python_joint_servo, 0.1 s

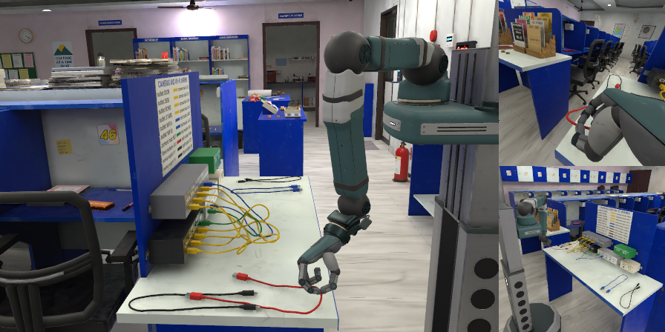R joints -47 79 114 -61 47, 349 363 40, -11 54 -84, 98 19 0, 0, tips 18 38 107, 20 52 108, 7 45 63. Torso joints 849. Base. Camera 398 1186 546, 12 -96 -24, -99 -11 -3
arm.servo_j([-0.822, 1.380, 1.989, -1.066, 0.827])
arm.gripper.move(0.000)
arm.move_thumb(0.018, 0.038, 0.107)
arm.move_index(0.020, 0.052, 0.108)
arm.move_middle(0.007, 0.045, 0.063)
torso.move(0.849)
base.move(0.000, 0.000, 0.000)

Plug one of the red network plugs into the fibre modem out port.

arm.servo_j([-0.821, 1.374, 1.991, -1.055, 0.816])
arm.move_thumb(0.019, 0.044, 0.104)
arm.move_index(0.020, 0.046, 0.105)
